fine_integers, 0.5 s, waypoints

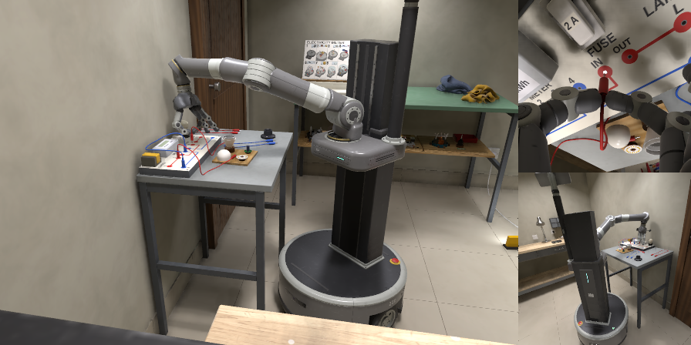R 516 -447 881, 0 19 -98, -100 -4 0, 3, tips 0 -16 159, 30 94 176, 0 11 161, -30 108 170. Base. Camera 1254 1045 1396, -54 -74 -39, -80 59 -1
51554,-44740,88144,-21560,20803,2087,330,0,-1563,15895,3034,9421,17583,0,1098,16090,-3034,10799,17030,0,0,0

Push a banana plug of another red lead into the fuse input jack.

51330,-44670,87394,-21392,20659,1997,0,0,552,14405,3034,9481,17574,0,-2000,13689,-3034,10838,17017,20,0,4
